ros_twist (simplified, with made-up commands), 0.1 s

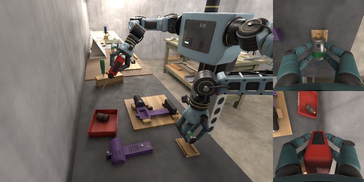R 513 -137 221, 63 14 -76, 77 -24 59, 33, tips 19 -25 130, 19 24 130, -19 24 130, -19 -27 130. L 370 309 75, 2 -1 -100, -98 18 -2, 28, tips 19 22 129, 19 -22 130, -19 -22 130, -19 22 130. Base. Camera 727 577 489, -37 -79 -49, -91 42 1

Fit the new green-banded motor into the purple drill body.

right_twist: {linear: {x: -0.004, y: 0.000, z: 0.002}, angular: {x: 0.00, y: 0.00, z: 0.00}}
right_gripper: {position: 0.018}
right_thumb: {thumb_x: 0.000, thumb_y: 0.000, thumb_z: 0.000}
right_index: {index_x: 0.000, index_y: 0.000, index_z: 0.000}
right_middle: {middle_x: 0.000, middle_y: 0.000, middle_z: 0.000}
right_ring: {ring_x: 0.000, ring_y: 0.000, ring_z: 0.000}
left_twist: {linear: {x: 0.056, y: -0.166, z: 0.010}, angular: {x: -0.12, y: -0.58, z: 0.00}}
left_gripper: {position: 0.013}
left_thumb: {thumb_x: 0.000, thumb_y: 0.000, thumb_z: 0.000}
left_index: {index_x: 0.000, index_y: 0.000, index_z: 0.000}
left_middle: {middle_x: 0.000, middle_y: 0.000, middle_z: 0.000}
left_ring: {ring_x: 0.000, ring_y: 0.000, ring_z: 0.000}
cmd_vel: {linear: {x: 0.000, y: 0.000}, angular: {z: 0.00}}
